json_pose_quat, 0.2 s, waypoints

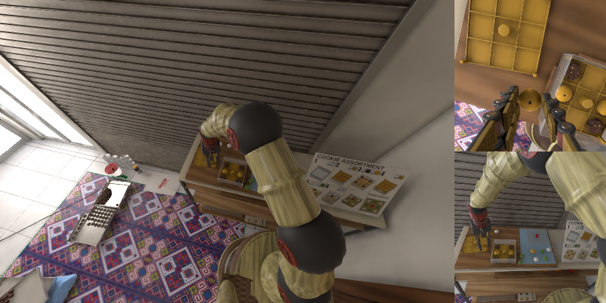R 502 346 125, 0 0 -100, 28 -96 -1, 31. Base. Camera 35 185 944, 56 9 -83, 15 -99 -1
{"arm": {"position": [0.502, 0.346, 0.125], "rotation": [0.003, -0.990, -0.141, 0.002], "gripper": 0.031}, "base": [0.000, 0.000, 0.000]}

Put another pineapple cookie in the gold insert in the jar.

{"arm": {"position": [0.519, 0.298, 0.125], "rotation": [-0.001, -0.999, -0.054, 0.005], "gripper": 0.030}}
